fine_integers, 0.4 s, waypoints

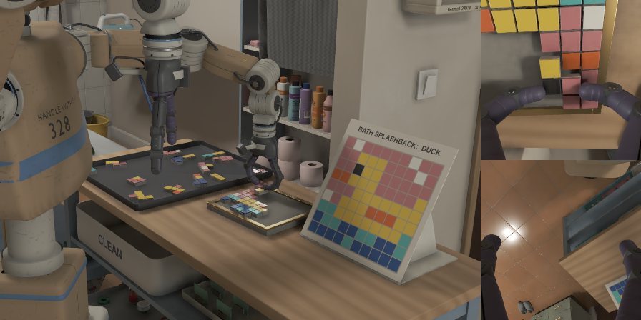R 336 -269 357, 0 0 -100, 0 100 0, 126, tips 0 -74 146, 0 74 147. L 480 417 39, 1 1 -100, -71 71 0, 33, tips 0 26 130, 0 -23 131. Base. Camera 510 -1300 688, -5 95 -32, 100 6 1
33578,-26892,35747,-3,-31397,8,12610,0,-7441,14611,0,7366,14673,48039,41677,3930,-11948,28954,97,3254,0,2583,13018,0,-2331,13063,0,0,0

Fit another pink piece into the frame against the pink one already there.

33575,-26881,35749,-3,-31408,-1,12610,0,-7436,14613,0,7360,14675,47928,41589,2744,-12078,28912,96,1783,0,2131,12834,0,-1515,12729,-2,0,0
